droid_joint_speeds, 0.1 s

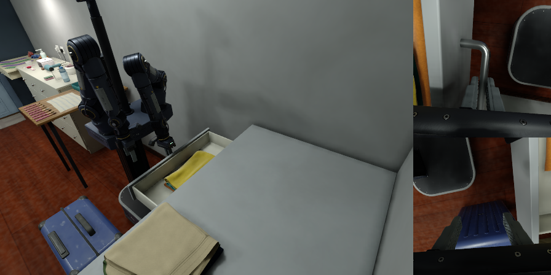R joints -27 35 -30 144 -39 5 -44, 264 -194 881, 2 0 -100, 99 -11 2, 66. L joints -56 74 -23 119 -19 -4 -24, 330 -2 775, 18 0 -98, -98 0 -18, 12. Torso joints 574. Base. Camera 1178 -582 1600, -56 59 -58, 76 64 -8

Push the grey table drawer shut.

[0.00, 0.00, 0.00, 0.00, 0.00, 0.00, 0.00, 0.40, 0.04, 0.07, -0.17, -0.21, -0.02, -0.02, -0.04, 0.94, 0.000, 0.000, 0.000, 0.00]
